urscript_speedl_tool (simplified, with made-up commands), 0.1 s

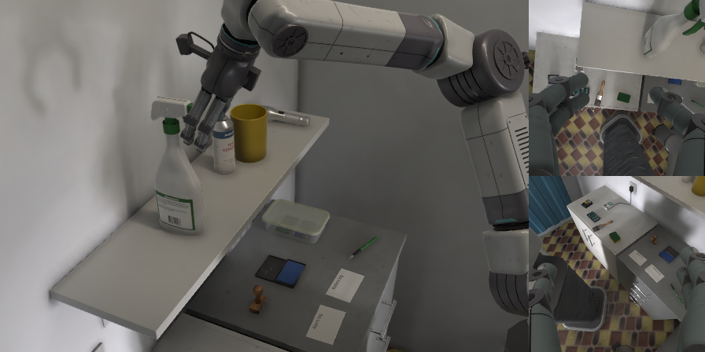R 580 498 1139, -72 60 -36, -45 1 89, 126, tips 0 -75 146, 12 74 147, -12 74 147. L -90 402 766, -35 92 21, 36 -7 93, 65, tips 0 44 146, 12 -38 147, -12 -38 147. Camera 753, 0 54 84, 100 1 0

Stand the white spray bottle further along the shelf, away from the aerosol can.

right: speedl(in_tool([0.000, 0.000, 0.000, 0.00, 0.00, 0.00]), a=5)
right: rq_move(0)
right: set_thumb([0.000, 0.000, 0.000])
right: set_index([0.000, 0.000, 0.000])
right: set_middle([0.000, 0.000, 0.000])
left: speedl(in_tool([0.142, 0.165, 0.041, 0.07, -0.02, 0.11]), a=5)
left: rq_move(131)
left: set_thumb([0.000, -0.012, -0.001])
left: set_index([0.000, 0.000, 0.000])
left: set_middle([0.000, 0.000, 0.000])
